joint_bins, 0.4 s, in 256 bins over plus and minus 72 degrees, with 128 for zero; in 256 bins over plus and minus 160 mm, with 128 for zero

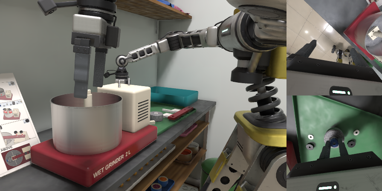R joints 87 48 -111 67 -82 68 14, 523 -370 86, 0 0 -100, 6 -100 0, 26. L joints 95 70 -83 109 -88 97 45, 420 331 280, 10 1 -100, 10 -100 0, 110. Torso joints 422. Base. Camera 266 736 348, 13 -97 -20, -99 -13 3

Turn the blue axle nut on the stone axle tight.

129 127 124 127 130 125 218 0 127 129 127 129 127 126 128 255 133 128 128 128
